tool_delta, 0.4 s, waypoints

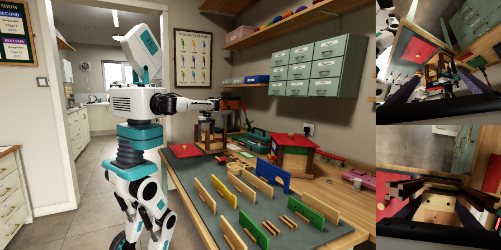R 151 366 1334, 0 100 0, 94 0 33, 100. L -131 146 1418, 66 68 -31, 42 0 91, 128. Base. Camera 1240, 0 20 98, 100 0 0

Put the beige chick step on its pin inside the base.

R500500507500500500490 L500500500 B500500500
